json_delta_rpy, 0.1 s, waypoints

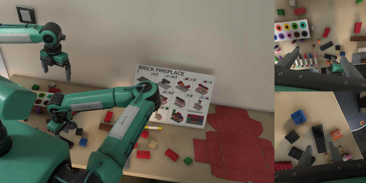R 372 64 67, 0 1 -100, -100 9 1, 44. L 522 169 284, 0 0 -100, 0 -100 0, 110. Base. Camera -157 -418 1012, 70 20 -68, 37 -92 11

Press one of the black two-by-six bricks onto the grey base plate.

{"right": {"position": {"x": -0.2, "y": 0.0, "z": -33.7}}, "left": {"position": {"x": 0.1, "y": -0.8, "z": 0.5}, "rotation": {"roll": 0.1, "pitch": -0.1, "yaw": 0.0}}, "base": {"forward": 0.2, "left": 0.1, "turn_left": 0.0}}
